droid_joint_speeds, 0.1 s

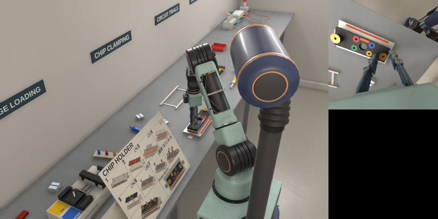R joints 35 41 -21 93 17 50 79, 373 -413 74, -1 0 -100, -62 78 0, 41. Torso joints 389. Base. Camera -165 788 1011, 43 -72 -55, -87 -49 -4

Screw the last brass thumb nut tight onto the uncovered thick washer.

[0.35, -0.07, 0.48, 0.00, -0.38, -0.04, -1.81, 0.70, 0.000, 0.000, 0.000, 0.00]
